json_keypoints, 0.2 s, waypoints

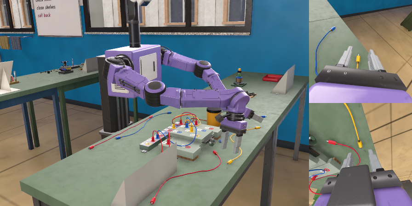R 647 -281 71, -7 -16 -98, 93 -36 0, 48. L 693 155 64, 64 59 -50, 68 -74 0, 48. Base. Camera 876 -1396 605, -44 85 -29, 89 45 -3
{"right": {"points": [655.1, -261.3, 189.1, 615.4, -268.8, 71.1, 679.0, -293.0, 70.9]}, "left": {"points": [617.1, 85.2, 124.3, 716.5, 130.4, 64.0, 670.3, 180.5, 64.0]}, "base": [0.0, 0.0, 0.000]}

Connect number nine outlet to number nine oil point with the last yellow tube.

{"right": {"points": [654.1, -260.2, 174.0, 615.1, -267.6, 55.7, 678.8, -291.7, 55.8]}, "left": {"points": [616.9, 86.1, 120.1, 716.3, 131.2, 59.8, 670.2, 181.3, 59.7]}}
